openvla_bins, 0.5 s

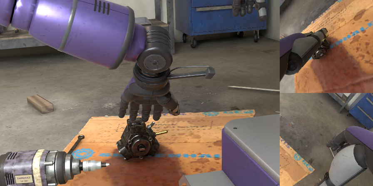R 403 -297 1349, 6 95 29, -16 -28 95, 168, tips 26 -19 216, 37 183 218, 7 183 219, -22 184 213, -49 181 180. L 45 156 1063, -1 97 22, 7 22 -97, 52, tips 97 -182 130, 47 -251 169, 11 -268 178, -31 -253 170, -70 -215 149. Camera 598, -6 -95 -30

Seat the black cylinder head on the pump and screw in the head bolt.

128 128 128 128 128 128 255 128 128 128 128 128 128 128 128 128 128 128 128 128 128 128 126 128 128 128 128 128 77 128 128 128 128 128 128 126 128 127 128 128 128 128 128 128
